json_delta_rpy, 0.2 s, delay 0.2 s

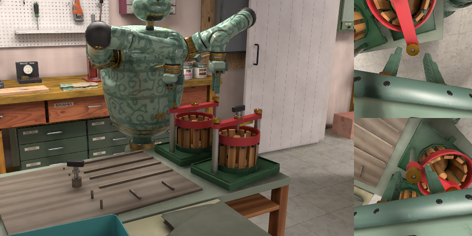R 373 -111 231, 0 0 -100, -62 78 0, 45. L 395 105 265, 0 0 -100, -83 56 0, 43. Base. Camera 1511 -1031 570, -74 62 -26, 64 77 1

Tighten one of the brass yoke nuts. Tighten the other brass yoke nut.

{"right": {"position": {"x": 0.5, "y": 0.1, "z": 1.4}}, "left": {"position": {"x": 0.6, "y": -0.2, "z": -5.5}}}
